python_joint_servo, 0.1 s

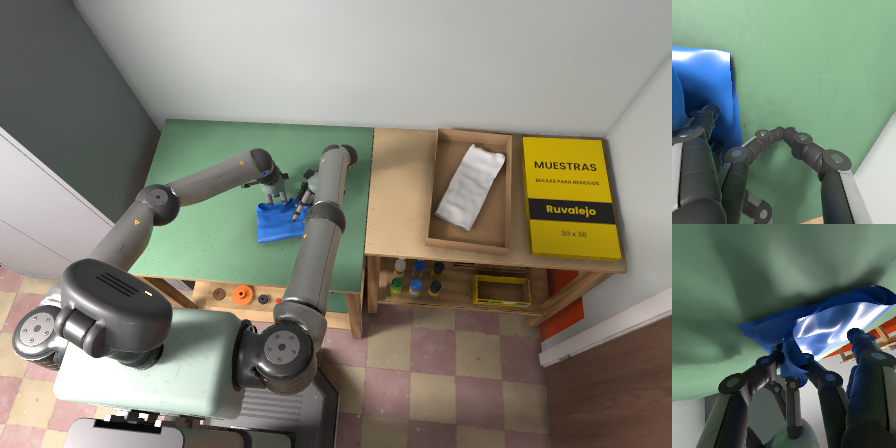R joints 78 9 -134 22 -37 81 -50, 638 -127 839, -32 66 -69, -95 -21 24, 0, tips 0 -8 146, 23 77 145, 0 9 149, -23 87 141. L joints 85 -13 -115 41 -63 -5 -18, 690 -44 842, 33 8 -94, 91 22 34, 0, tips 0 7 144, 23 -78 145, 0 -5 147, -23 -78 145. Torso joints 753. Base. Camera -48 -402 2150, 42 10 -90, 10 -99 -6
right.servo_j([1.357, 0.151, -2.347, 0.381, -0.642, 1.419, -0.869])
right.gripper.move(0.000)
right.move_thumb(0.000, -0.008, 0.146)
right.move_index(0.023, 0.077, 0.145)
right.move_middle(0.000, 0.009, 0.149)
right.move_ring(-0.023, 0.087, 0.141)
left.servo_j([1.478, -0.229, -2.009, 0.711, -1.104, -0.085, -0.320])
left.gripper.move(0.000)
left.move_thumb(0.000, 0.007, 0.144)
left.move_index(0.023, -0.078, 0.145)
left.move_middle(0.000, -0.005, 0.147)
left.move_ring(-0.023, -0.078, 0.145)
torso.move(0.753)
base.move(0.000, 0.000, 0.000)

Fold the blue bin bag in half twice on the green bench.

right.servo_j([1.356, 0.151, -2.348, 0.380, -0.641, 1.420, -0.868])
right.move_thumb(0.000, 0.005, 0.141)
right.move_middle(0.000, -0.012, 0.139)
right.move_ring(-0.023, 0.088, 0.141)
left.servo_j([1.477, -0.229, -2.010, 0.712, -1.102, -0.089, -0.318])
left.move_thumb(0.000, -0.001, 0.141)
left.move_middle(0.000, 0.008, 0.140)
